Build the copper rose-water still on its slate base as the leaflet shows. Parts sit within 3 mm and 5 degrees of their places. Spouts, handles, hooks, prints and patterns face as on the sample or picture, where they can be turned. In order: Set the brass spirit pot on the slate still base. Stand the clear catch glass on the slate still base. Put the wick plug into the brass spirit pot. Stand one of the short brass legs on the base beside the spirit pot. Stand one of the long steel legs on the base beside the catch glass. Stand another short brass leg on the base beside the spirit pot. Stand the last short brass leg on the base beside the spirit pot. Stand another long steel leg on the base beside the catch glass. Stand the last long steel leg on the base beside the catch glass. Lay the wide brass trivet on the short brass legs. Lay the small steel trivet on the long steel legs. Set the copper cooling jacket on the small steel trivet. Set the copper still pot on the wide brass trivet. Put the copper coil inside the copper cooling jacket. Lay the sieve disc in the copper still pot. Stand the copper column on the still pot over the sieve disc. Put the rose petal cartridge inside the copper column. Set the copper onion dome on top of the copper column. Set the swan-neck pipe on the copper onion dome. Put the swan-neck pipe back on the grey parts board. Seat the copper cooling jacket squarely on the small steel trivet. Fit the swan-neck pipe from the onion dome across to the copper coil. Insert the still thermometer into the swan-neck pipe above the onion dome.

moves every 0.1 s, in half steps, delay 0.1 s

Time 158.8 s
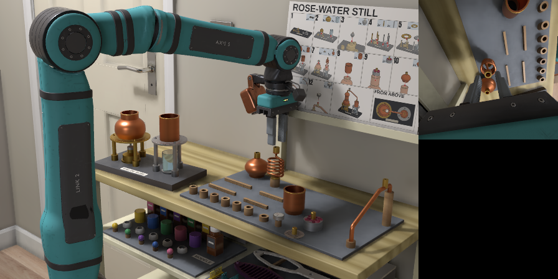C517 R544617623500600500429500430030

R497534500
R497530500
R497522500
hold
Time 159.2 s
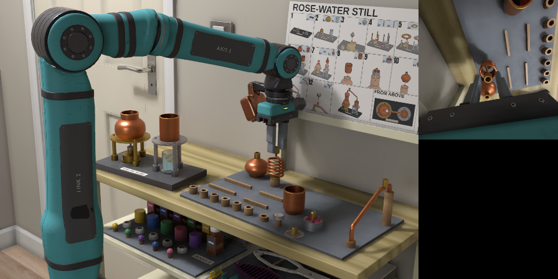C517 R544623623500600500429500430030

hold
hold
R499498499501500499477
hold
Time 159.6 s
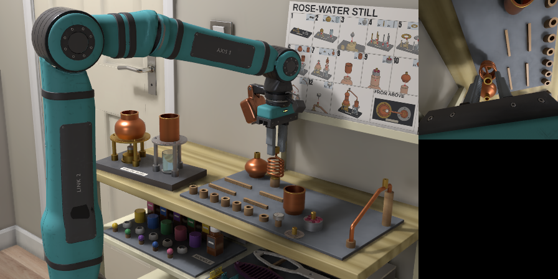C517 R544624623500600500429500430030

hold
R500498500500500500500
hold
hold
